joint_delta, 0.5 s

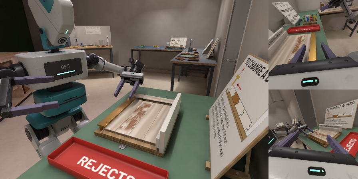R joints 3 47 27 129 -60 66 -12, 387 -188 180, 39 92 -7, 84 -39 -38, 128. L joints 35 60 -25 117 -68 57 -37, 450 117 72, 25 -88 -40, -96 -28 2, 69. Torso joints 202. Base. Camera 911 -398 368, -56 74 -36, 80 60 -1

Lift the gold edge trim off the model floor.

R500500500500501500500500 L717372345440359656626496
